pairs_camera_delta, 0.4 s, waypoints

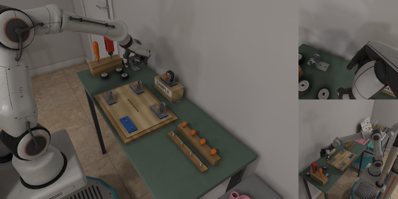R -80 -201 1141, -17 57 81, 86 -31 40, 39, tips 21 25 177, 21 108 178, 9 62 105, -14 56 93, -31 56 84. Base. Camera 665, -3 -78 -62

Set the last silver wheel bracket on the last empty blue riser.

position x=-21 y=-73 z=+106 rotation rx=+0.6 ry=+1.0 rz=-1.4 grip=+1 thumb thumb_x=+0 thumb_y=+0 thumb_z=+0 middle middle_x=+0 middle_y=+0 middle_z=+0 ring ring_x=+0 ring_y=+1 ring_z=+1 little little_x=+1 little_y=-1 little_z=+0 | base forward=+0 left=+0 turn_left=+0.0
